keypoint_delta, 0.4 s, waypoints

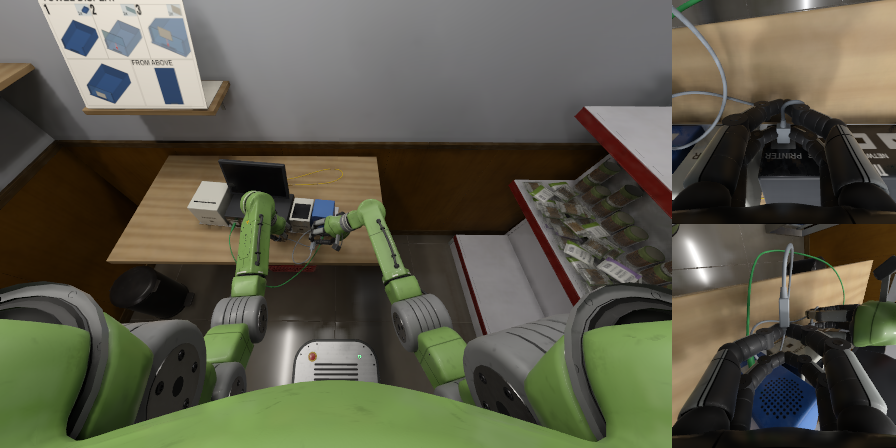R -73 711 396, -70 71 9, -70 -71 9, 0, tips 19 -6 146, 18 8 146, -18 5 145, -18 -4 145. L -220 766 433, 2 99 17, -99 0 13, 0, tips 19 4 146, 18 -5 147, -18 -13 146, -18 13 146. Base. Camera 809, 0 85 53, 100 0 0

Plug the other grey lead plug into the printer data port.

R500500500t500526484i500461471m500464473r500536472 L500500499468500504533500495t499522501i500473500m500481501r500519501 B500500500
